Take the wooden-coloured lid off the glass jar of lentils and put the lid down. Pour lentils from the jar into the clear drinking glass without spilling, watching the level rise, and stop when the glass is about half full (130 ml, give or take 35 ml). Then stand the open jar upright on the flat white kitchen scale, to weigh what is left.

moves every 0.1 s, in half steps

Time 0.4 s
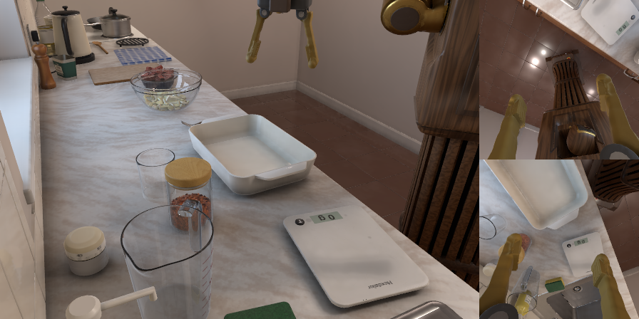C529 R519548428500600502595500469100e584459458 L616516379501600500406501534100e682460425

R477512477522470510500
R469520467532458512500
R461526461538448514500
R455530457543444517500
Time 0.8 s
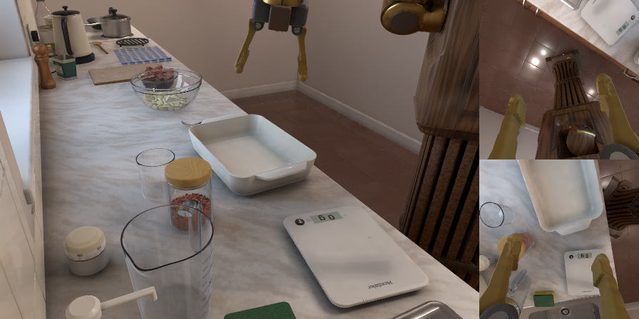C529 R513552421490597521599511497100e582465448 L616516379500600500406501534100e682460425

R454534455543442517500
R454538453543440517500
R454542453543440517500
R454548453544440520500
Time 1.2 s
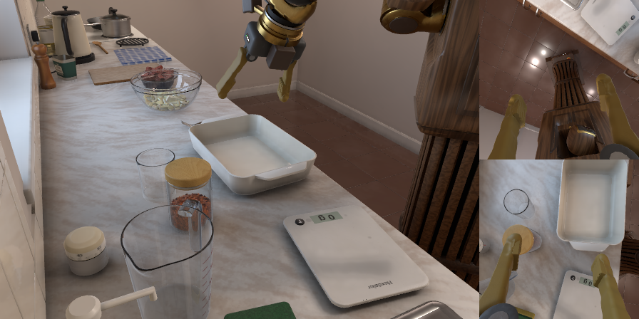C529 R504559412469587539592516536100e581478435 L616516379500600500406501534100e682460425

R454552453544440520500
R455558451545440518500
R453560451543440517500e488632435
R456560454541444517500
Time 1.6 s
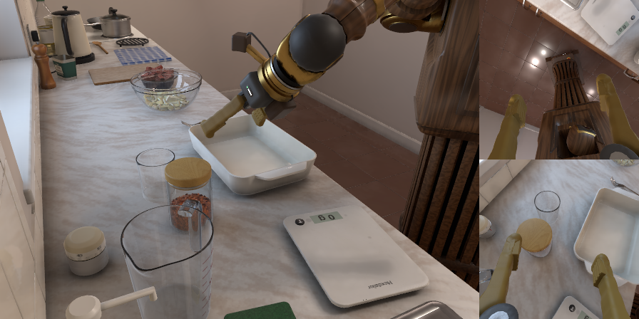C529 R496570403445571545571510570100e582494424 L616516379500600500406501534100e682460425

R462556457537448516500
R472544466529458514500
R479532478520470509500
R488518491511482505500
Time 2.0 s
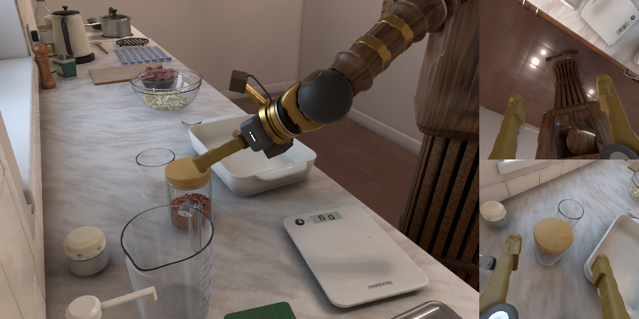C529 R490578396431559542552500586100e584508418 L616516379500600500406501534100e682460425

hold
hold
hold
hold
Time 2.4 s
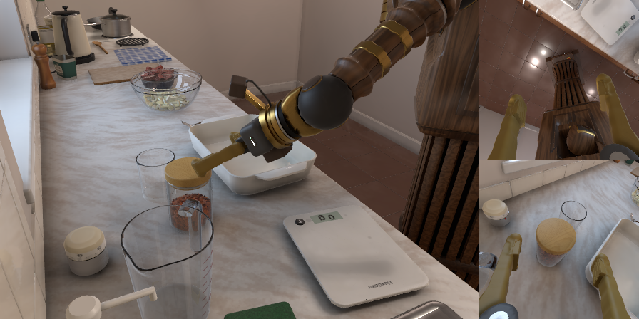C529 R490578396429558541550499587100e584509418 L616516379501600500406501534100e682460425

hold
hold
R502496507
hold
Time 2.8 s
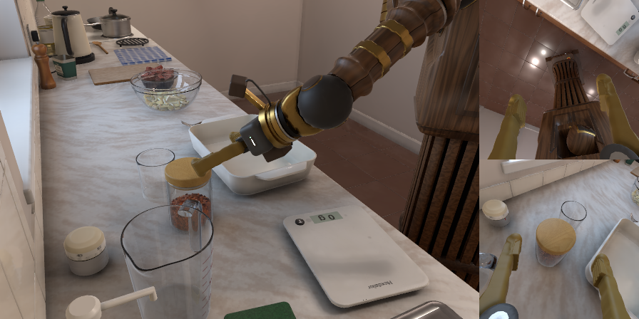C529 R490578396429558541550499587100e584509418 L616516379501600500406501534100e682460425

R502496507
hold
hold
R492506508
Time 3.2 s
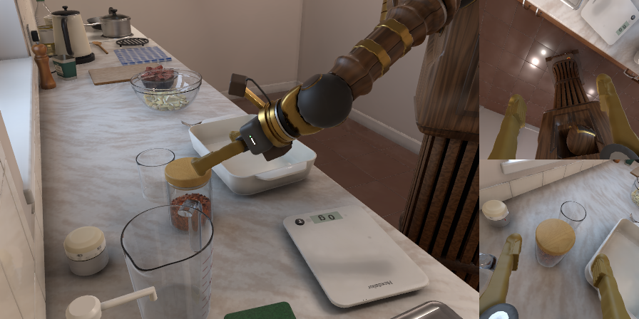C529 R490578396429558541550499587100e584509418 L616516379501600500406501534100e682460425

R479516515
R460534527499500502500
R447546536
R443550537
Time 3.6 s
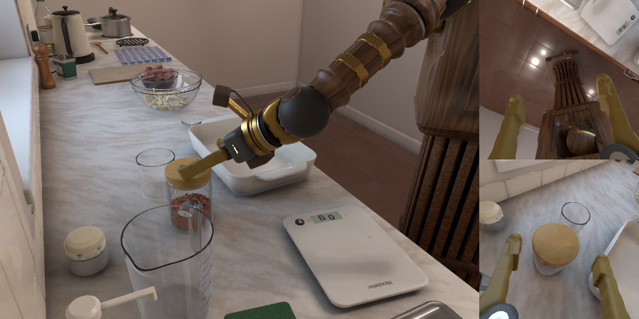C529 R482584400429557541550500587100e579513418 L616516379500600500406501534100e682460425

R447544536
R459532529
R474522522
R488510513
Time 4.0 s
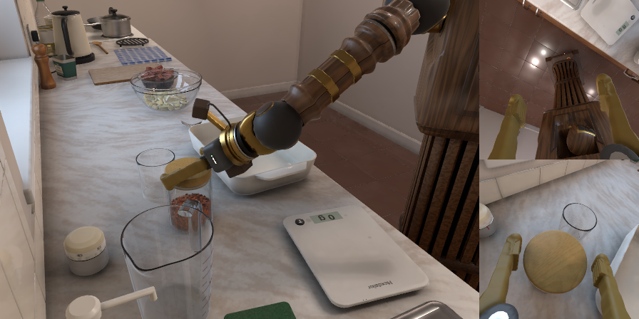C529 R475590404429557541550500587100e572518419 L616516379500600500406501534100e682460425

hold
hold
hold
R503498505500500500460
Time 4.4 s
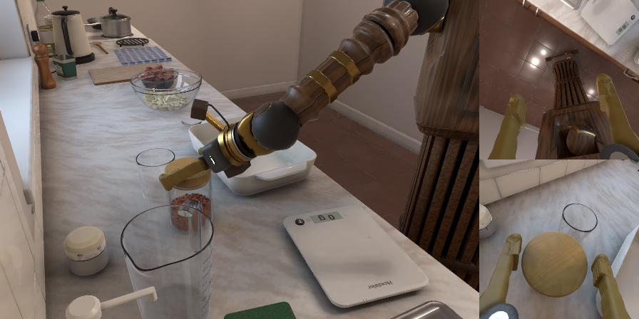C529 R474590405429557541550500587100e571519419 L616516379501600500406501534100e682460425

R503498505500500500460
R503500505500500500460
R505500505500500500460
R505498505500500500490
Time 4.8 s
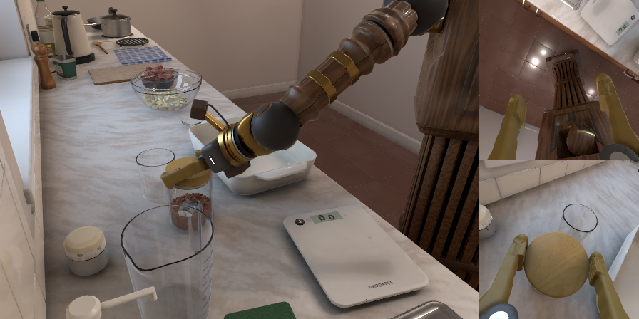C529 R474590404429557541550500587085e571519419 L616516379501600500406501534100e682460425

R505494505500500500490
R505488505500498500490
R503474505
R503460505
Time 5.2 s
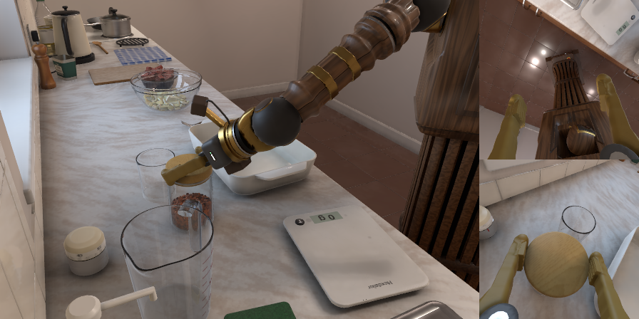C529 R474588405429557541549500587084e572517419 L616516379501600500406501534100e682460425

R503458505
R503462505
R503476505
hold
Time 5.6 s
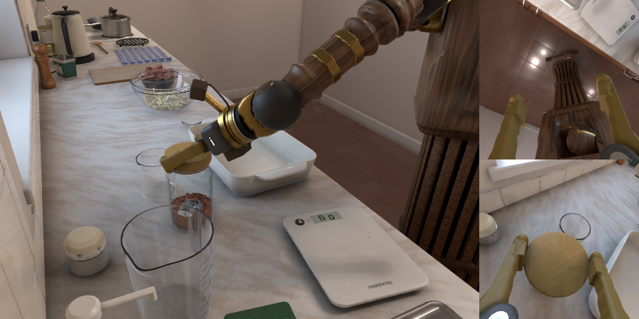C529 R474582405429557541549500587084e572513420 L616516379501600500406501534100e682460425

hold
R503498505
hold
R505496505
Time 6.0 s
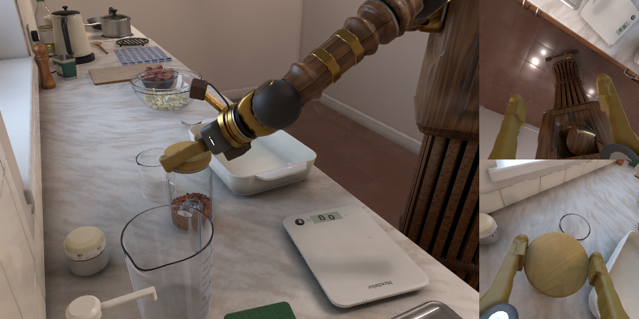C529 R474582405429557541549500587084e572512420 L616516379501600500406501534100e682460425

R513494514
R526490525
R549484544
R568478555
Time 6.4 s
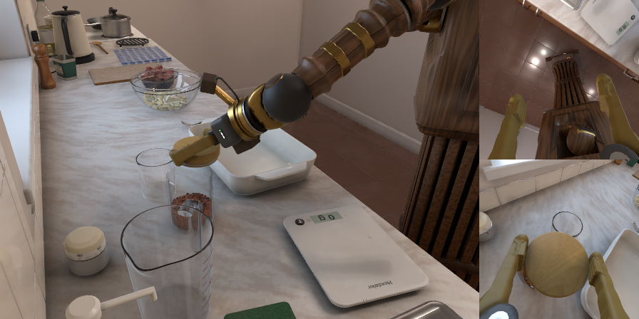C529 R479580409428557540549500587084e577509419 L616516379501600500406501534100e682460425

R584484549
R593496530
R591518501501500498500
R579540473e522532487
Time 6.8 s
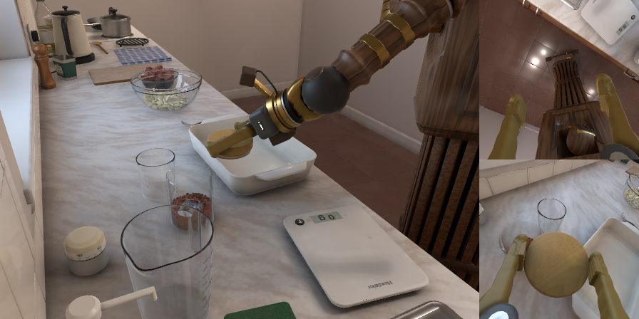C529 R495581413428557540549500587084e592503418 L616516379501600500406501534100e682460425

R558566451e485554486
R536582441500500500500e463580482
R518592437
R510596437
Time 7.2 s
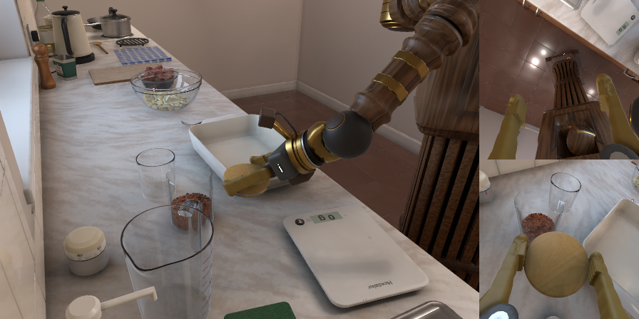C529 R501595401429557541549500587084e591512416 L616516379501600500406501534100e682460425

R508594446
R508588461
R506574479
R504556493
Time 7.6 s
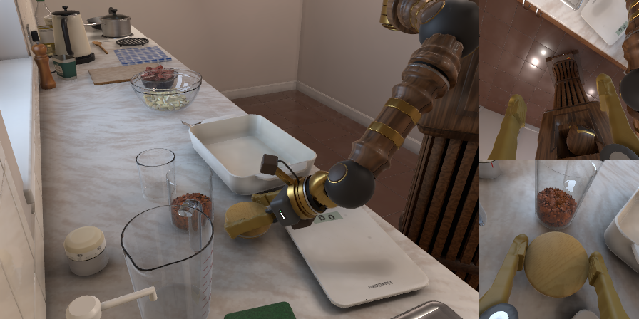C529 R502611394429557540549500587084e586528415 L616516379500600500406501534100e682460425

R504534501
R503518503
R503508505500498500500
R503502505
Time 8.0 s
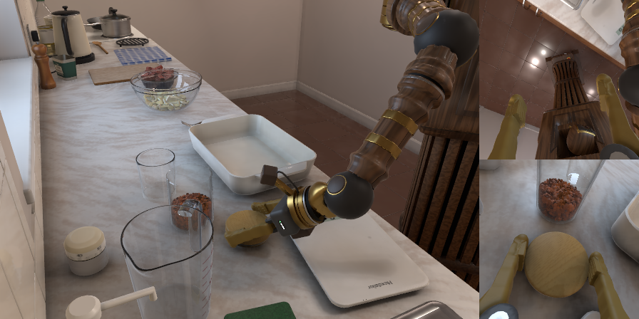C529 R502614394428557540549500587084e585532415 L616516379500600500406501534100e682460425

hold
hold
R503498505
hold
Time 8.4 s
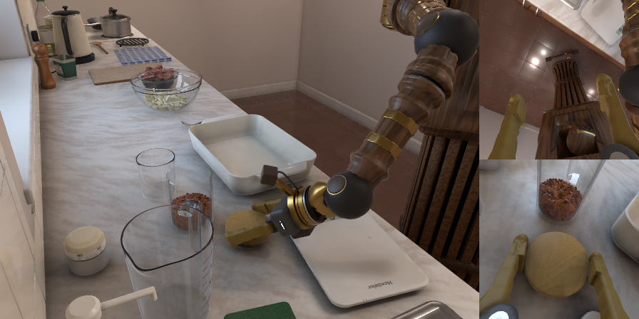C529 R502614394428557540549500587084e585532415 L616516379501600500406501534100e682460425

hold
hold
hold
hold
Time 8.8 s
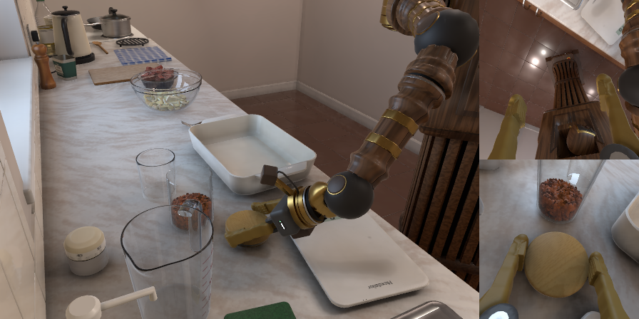C529 R502614394428557540548500587084e585532415 L616516379501600500406501534100e682460425

hold
hold
R503498505500500500515
hold
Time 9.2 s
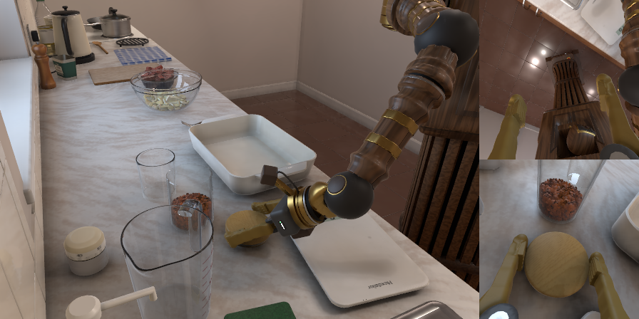C529 R502614394428557540549500587092e585532415 L616516379501600500406501534100e682460425

hold
hold
R505494505
R505488505
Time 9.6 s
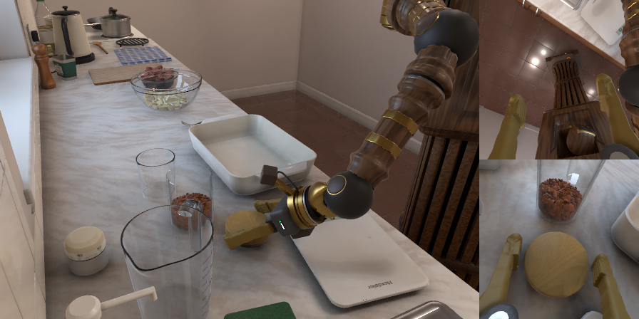C529 R502614394428557540549500587099e585532415 L616516379501600500406501534100e682460425

R507474504
R503454503498498499500
R495434505500496500500
R475422508500492500500
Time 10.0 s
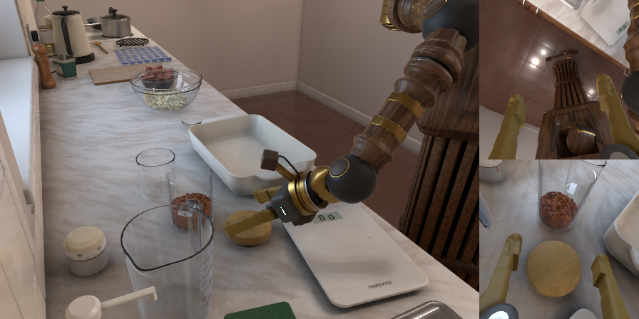C529 R501605394428557539547500588099e586526415 L616516379501600500406501534100e682460425

R462422513500490500500
R457438514500490500500
R466456512500492500500
R481476510
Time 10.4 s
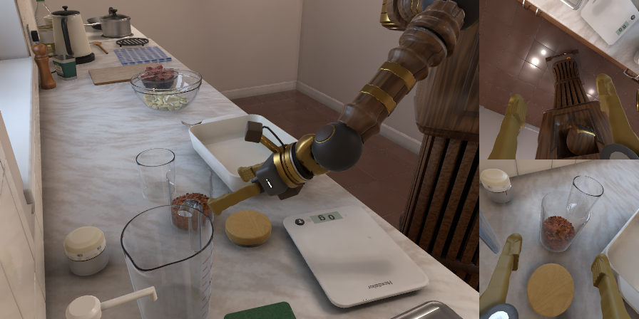C529 R494595395426558535542500591099e585517416 L616516379501600500406501534100e682460425

hold
hold
hold
R494506509
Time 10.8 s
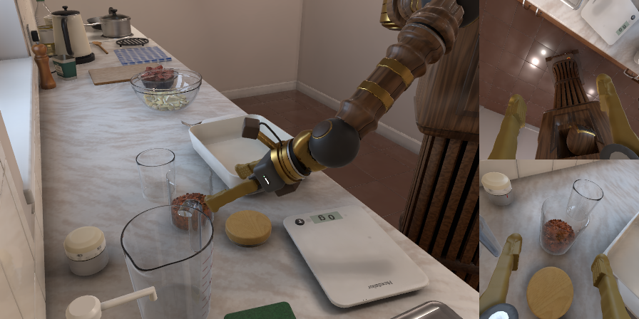C529 R493595395426557534542500591099e585516416 L616516379501600500406501534100e682460425

R482514514
R463528522
R449538528
R441548534
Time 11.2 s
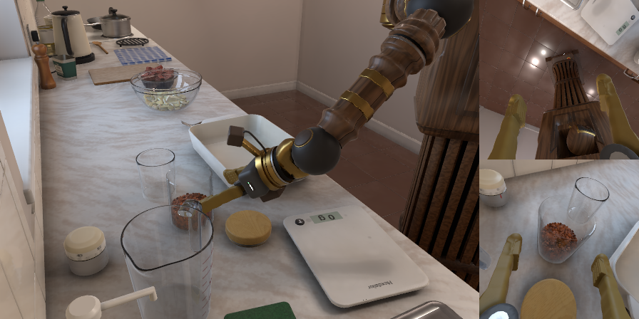C529 R486600398426557535542500591099e580520416 L616516379500600500406501534100e682460425

R439548536
R446542532
R458532526
R472522520
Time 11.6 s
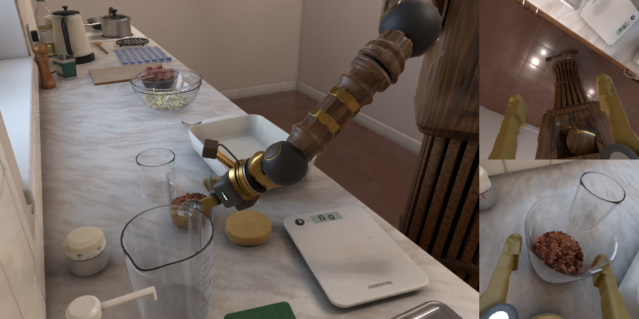C529 R476608403426557535542500591099e571528418 L616516379500600500406501534100e682460425

R484512514
hold
hold
hold
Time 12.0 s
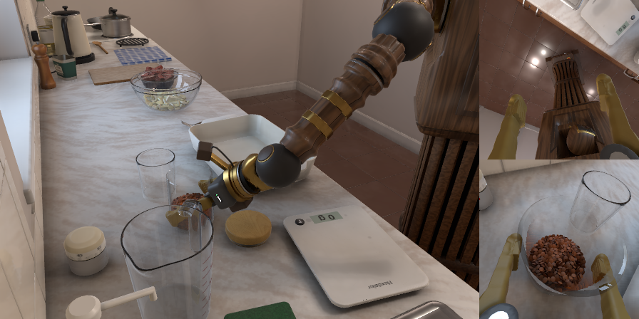C529 R475609404426557535542500591099e568529419 L616516379501600500406501534100e682460425

R505498505500498500460
R505498505500498500460
R505498505500500500460
R505498503500500500490
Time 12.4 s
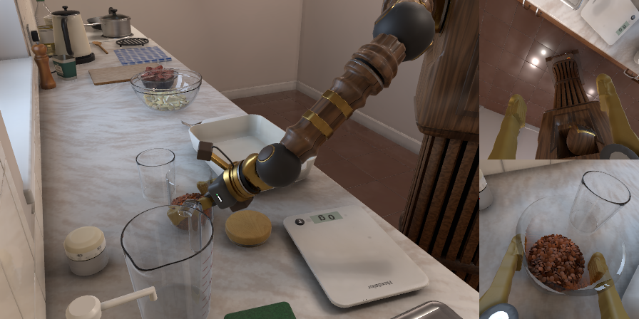C529 R475609404426557535542500591089e569529419 L616516379501600500406501534100e682460425

R505494503500500500490
R503488503500500500490
R503474503
R503456505
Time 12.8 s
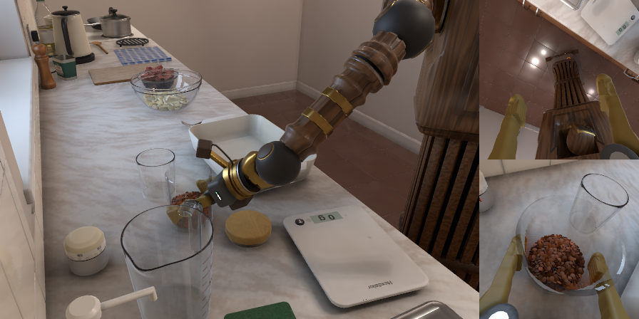C529 R474607404426558535542500591088e569528419 L616516379501600500406501534100e682460425

R505452505
R507456506
R505470503
hold
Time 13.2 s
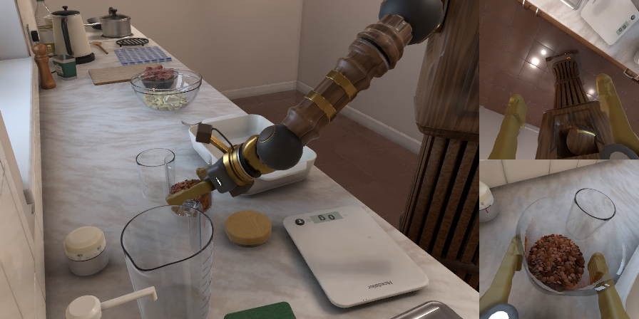C529 R475600404426557535542500591088e570522419 L616516379501600500406501534100e682460425

hold
hold
R503494505496498501500
R500492506490496499500
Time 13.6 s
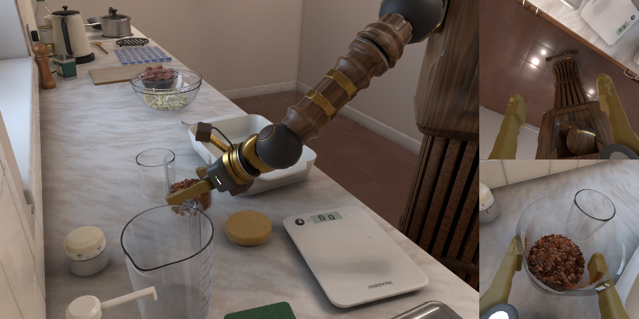C529 R474600404426558534542501591088e570522419 L616516379501600500406501534100e682460425

R497488505482494497500
R491484504475494493500
R487482503467492491500
R485480502461492490500
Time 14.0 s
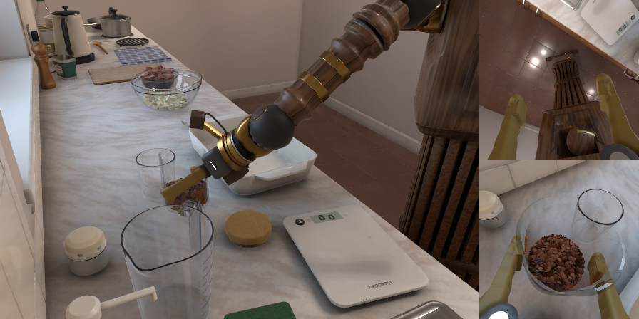C529 R472598404427565520538514591089e569515420 L616516379501600500406501534100e682460425

R486478505457492491500
R486478505457492491500
R487478503457490491500
R487478503459490491500
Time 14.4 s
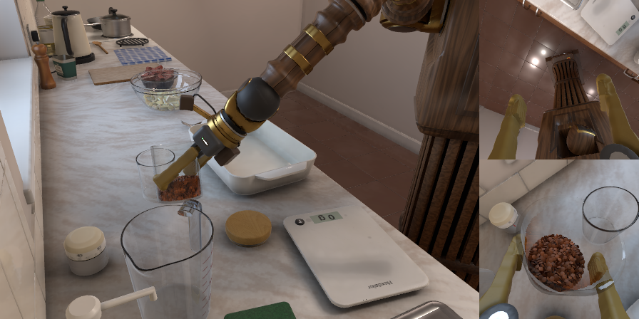C529 R469595404431572498535536586089e564505425 L616516379501600500406501534100e682460425

R489478503459490491500
R489480501459490491500
R489480501457490491500
R489478503457490491500
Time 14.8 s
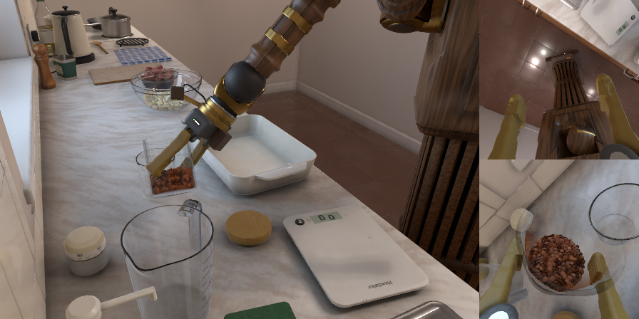C529 R466592403436572475533556576089e556498434 L616516379501600500406501534100e682460425

R491478504457490491500
R491478502457490491500
R494480500461492492500
R493482502467492493500e432514569
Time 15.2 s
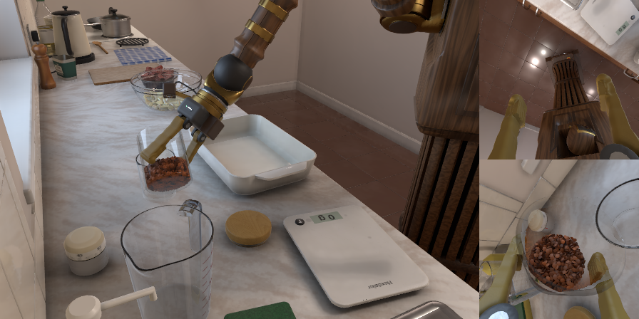C529 R464589403441567454532571562088e544493447 L616516379501600500406501534100e682460425

R495486503475494493500e447520554
R497488503483496495500e462522536
R501490502490498497500
hold
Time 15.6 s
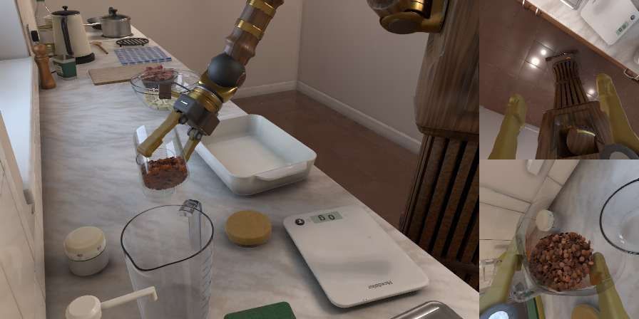C529 R463588403444563446533577555088e537492457 L616516379501600500406501534100e682460425

hold
hold
hold
hold
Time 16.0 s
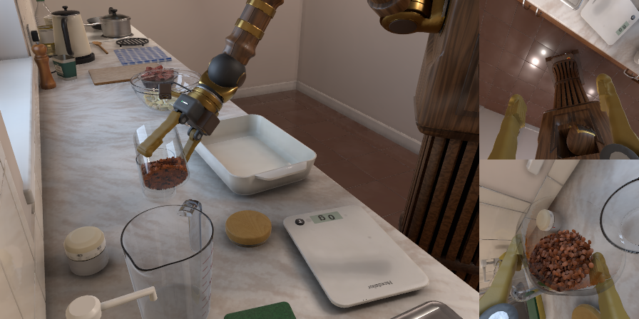C529 R463588403444563446533577555088e537492457 L616516379501600500406501534100e682460425

hold
R505496503
hold
hold
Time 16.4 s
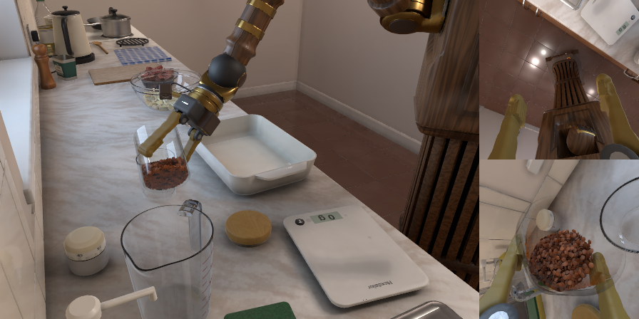C529 R463588403444563446533577555088e537492457 L616516379501600500406501534100e682460425

R505496505494500498500
R505494505488500497500
R503492505479498493500
R501488504471498491500
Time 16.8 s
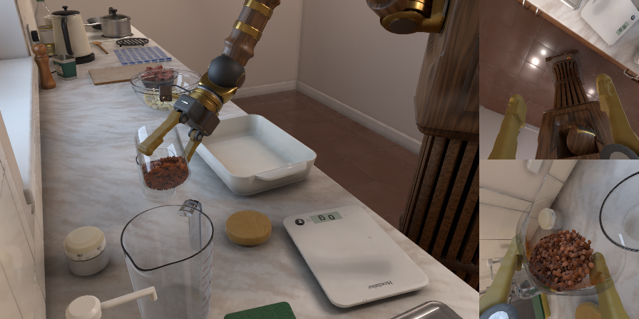C529 R463588403446560441535580549088e535493461 L616516379501600500406501534100e682460425

R500486508466500489500
R499482510464500489500
R501480511464500487500
R501478513464498487500
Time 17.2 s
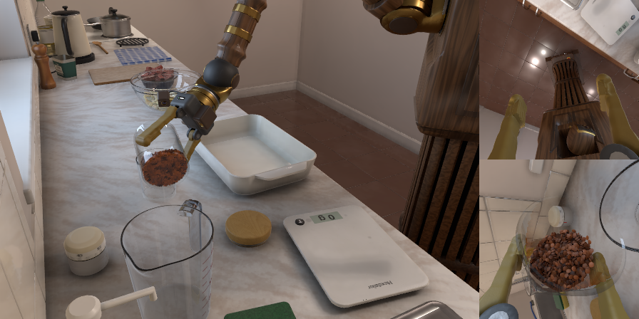C529 R463586404450550429542585531088e528496474 L616516379501600500406501534100e682460425

R501478513466500489500
R500476515470500490500
R500476515473500491500
R500476515475500492500
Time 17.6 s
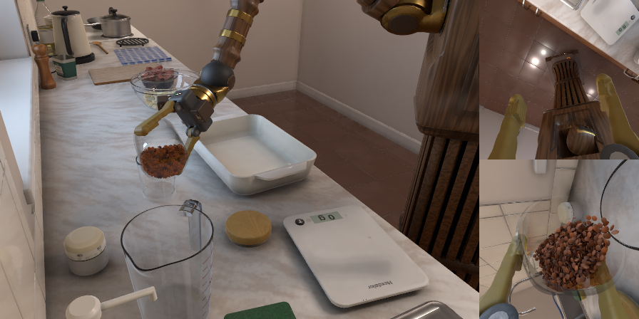C529 R462583406453539421548587515088e523501486 L616516379501600500406501534100e682460425

R500478515477500492500
R500480515479500493500
R501482513481498495500
R501484513483500495500
